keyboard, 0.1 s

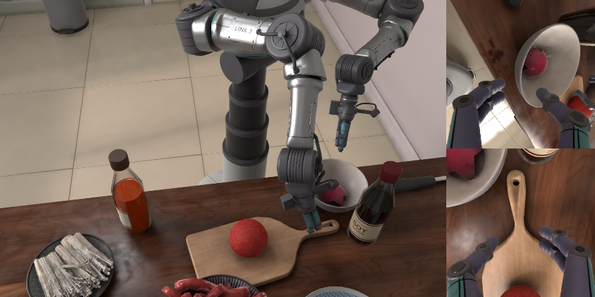R 166 710 459, 23 97 2, 32 -6 -95, 40, tips 0 -28 96, 8 23 97, -8 23 97. L 266 689 642, -9 85 -51, -26 -52 -81, 30, tips 0 21 96, 8 -20 97, -8 -20 97. Camera 783, 0 74 68, 100 1 0

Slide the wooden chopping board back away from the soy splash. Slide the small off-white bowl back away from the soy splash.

R> d1 f4 j1 x2 thumb 0 2 0 L> f2 q1 j1
